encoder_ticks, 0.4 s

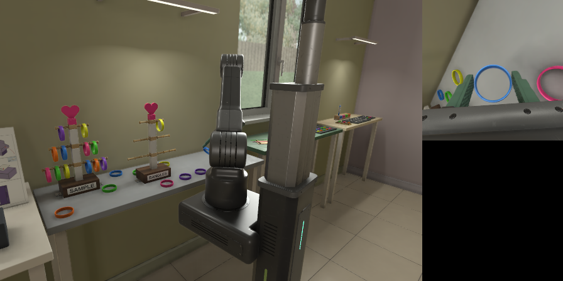R joints 53 58 68 51 58 -34, 505 -411 79, 59 31 -74, -53 -54 -65, 60. Torso joints 451. Base. Camera -419 636 522, 63 -73 -27, -75 -66 3
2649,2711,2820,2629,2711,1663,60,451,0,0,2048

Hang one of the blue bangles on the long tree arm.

2615,2699,2877,2715,2799,1770,56,451,0,0,2048
